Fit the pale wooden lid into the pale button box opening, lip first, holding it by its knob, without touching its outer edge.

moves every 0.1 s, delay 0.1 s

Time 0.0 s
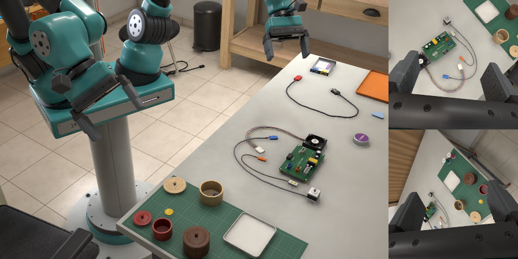C537 R465620409558568455419551473094 L566637511511565425401500486094

hold
R501501503500499501500
R504503507
R508508514501497504500
R513515522502494507500
R516522528503492509500
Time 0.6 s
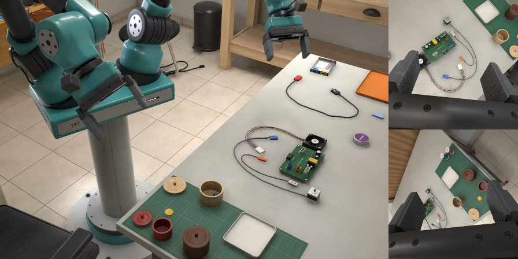C537 R468623415556572459417547469094 L566637511511565425401500486094

R518529532503490511495
R518533534504489512500
R517534532504489513491
R515534529504489513500
R514534527504489513494
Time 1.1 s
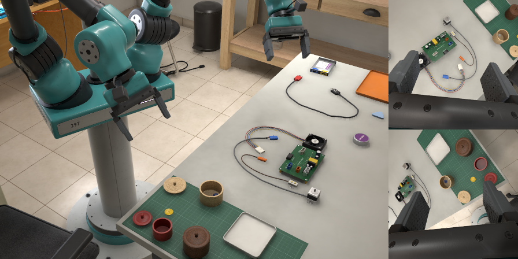C537 R478641432544586475416530455082 L566637511511565425401500486094

R512535525504489513500
R512536524504488513493
R511536522504489512500
R511537522503489513493
R510538522503489513500
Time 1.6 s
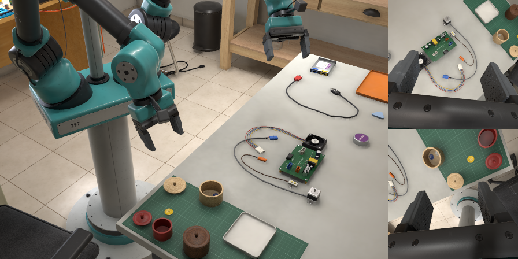C537 R484661445526596489422514439062 L566637511511565425401500486094

R510541521504489513494
R509543519504489513500
R508546518504489513494
R506544514503491510500
R504539509502493507500
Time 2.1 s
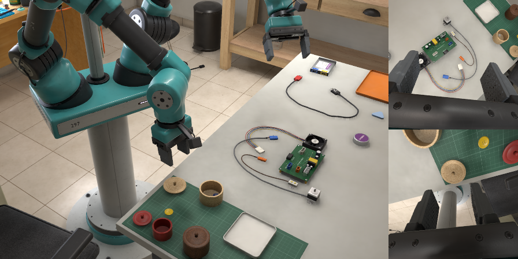C537 R489685455504600499434502425050 L566637511511565425401500486094

R502530505501496505500
R501519503
R500510501
hold
hold
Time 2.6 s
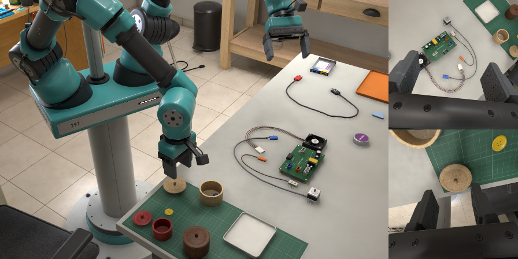C537 R489694456500600500437500423050 L566637511511565425401500486094

R500500500500500500489
R500505499
R500510499500500500479
R500518499
R500524499500500500489
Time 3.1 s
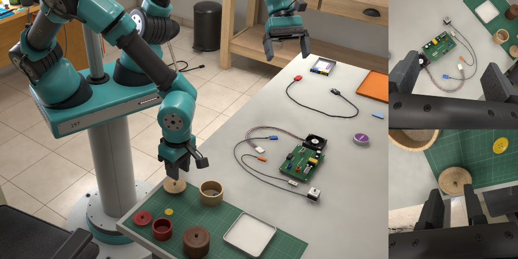C537 R489699456500600500437500423029 L566637511511565425401500486094

R500522499
R500517499
R500512500
R500508500
R500504500
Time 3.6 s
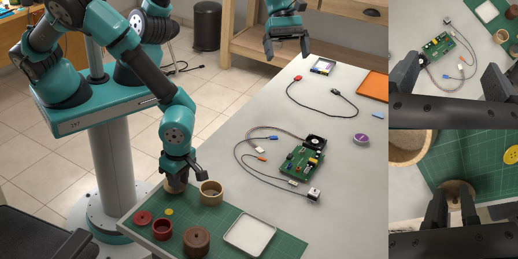C537 R489707456500600500437500423021 L566637511511565425401500486094

hold
R500500500
R500500500500500500479
hold
hold
hold
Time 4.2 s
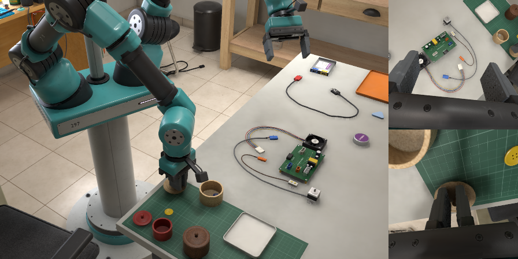C537 R489708456500600500437500423007 L566637511511565425401500486094

hold
hold
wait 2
R500496500
R501490500
R503482499
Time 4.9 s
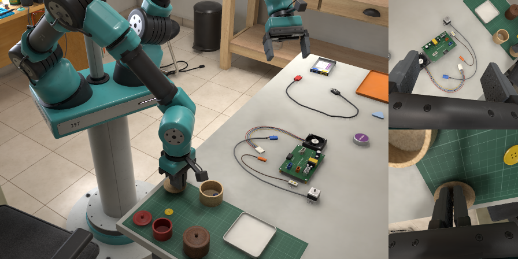C537 R490706456500600500437500423006 L566637511511565425401500486094

R507475496
R517471492
R527472489
R534480486
R538489483
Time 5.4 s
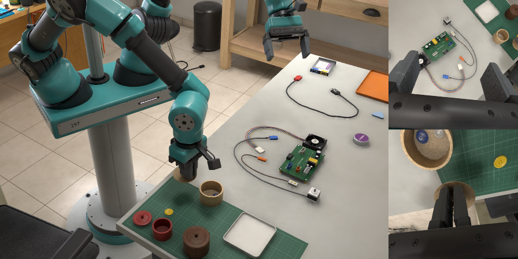C537 R501692451499600500437499423006 L566637511511565425401500486094

R535498484
R529502487
R519504492500500499500
R511503495
R505501498
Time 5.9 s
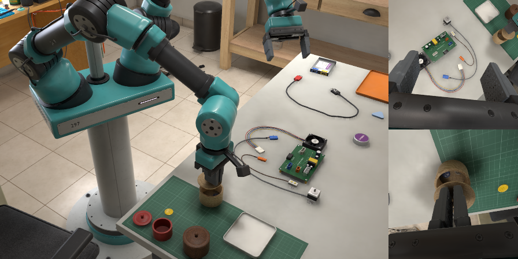C537 R514692444500600500437500423006 L566637511511565425401500486094

hold
R500500500
hold
R500501500
R500503501
R500506501
R500508500
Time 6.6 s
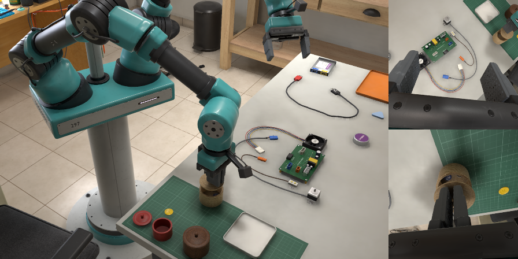C537 R514693445500600500437500423006 L566637511511565425401500486094

R500510500
R500508500
R500506500
R500506500
R500507500
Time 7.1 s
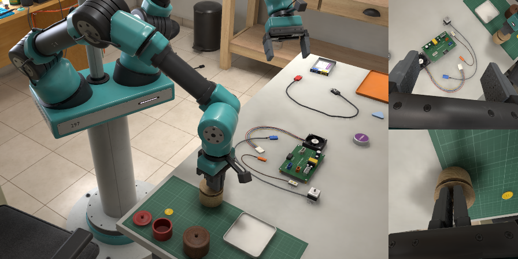C537 R514698445500600500437500423006 L566637511511565425401500486094

R500506500
R500505500
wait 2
R500502500
R500500500500500500518
hold
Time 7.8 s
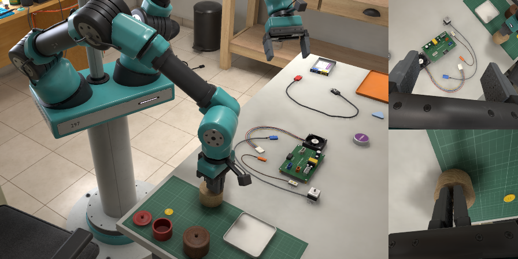C537 R514699445500600500437500423006 L566637511511565425401500486094

hold
hold
R500499500
R500495500
R500488500499500499513
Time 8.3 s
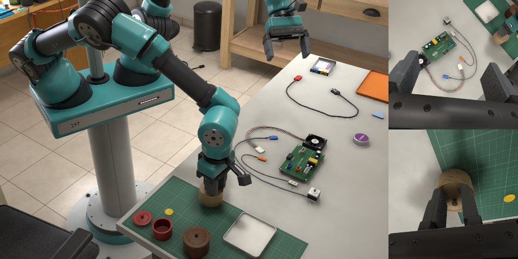C537 R514699445500600500437500423024 L566637511511565425401500486094

R501476499497500496500
R501466499495500493526
R502461499493500491500
R502464499492500491524
R501472499494500493500
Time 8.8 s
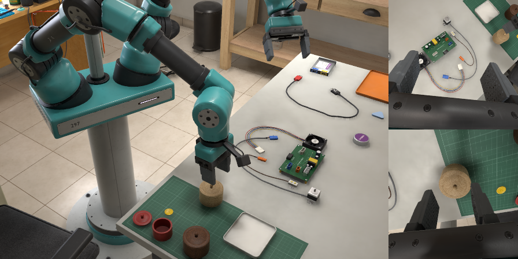C537 R515683444511599491437500423058 L566637511511565425401500486094

R500483499497500496500
R500493500
hold
hold
hold
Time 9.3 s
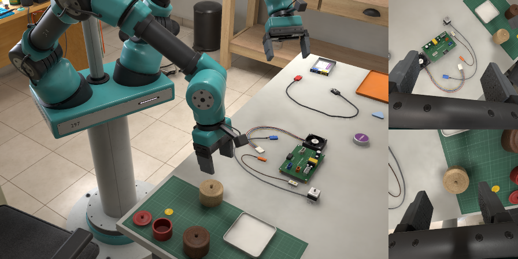C537 R515677444516598487437500423070 L566637511511565425401500486094

hold
hold
hold
hold
hold
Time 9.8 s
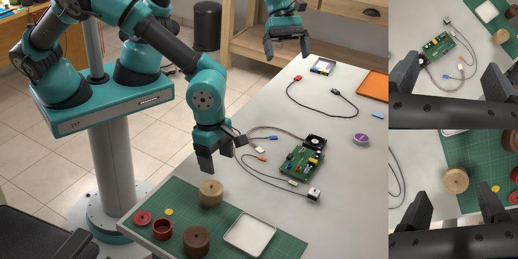C537 R515677444516598487437500423070 L566637511511565425401500486094

hold
hold
hold
hold
hold
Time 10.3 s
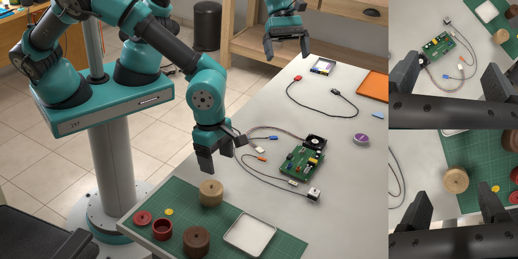C537 R515677444516598487437500423070 L566637511511565425401500486094

done
